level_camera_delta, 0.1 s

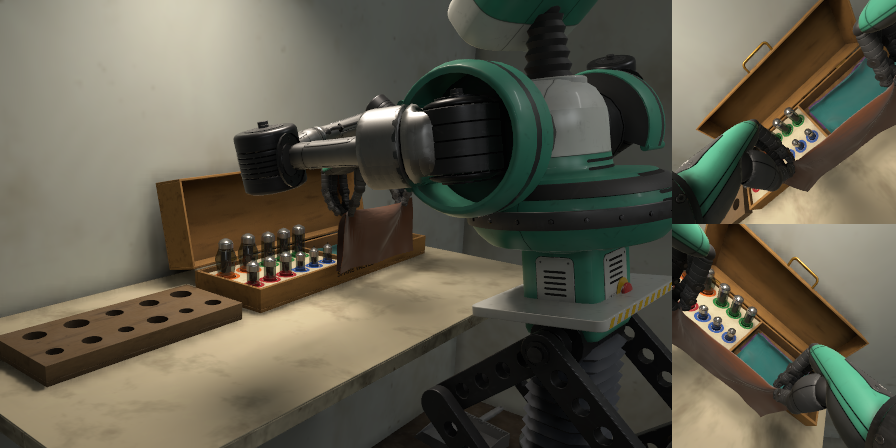R 152 257 1462, -2 100 -2, -84 0 54, 0, tips 15 38 125, 22 50 126, 4 50 125, -13 47 122, -28 49 109. L 28 253 1310, -1 100 0, 71 1 -71, 0, tips 17 -39 124, 22 -52 126, 5 -49 124, -13 -47 121, -28 -49 110. Base. Camera 1209, 0 21 98, 100 -2 0

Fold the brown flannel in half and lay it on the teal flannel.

R500500499500500500500t502520492i499490496m500495498r500500500l500500500 L500499499500500500500t500483494i498512495m500503499r500500500l500500500 B513451499
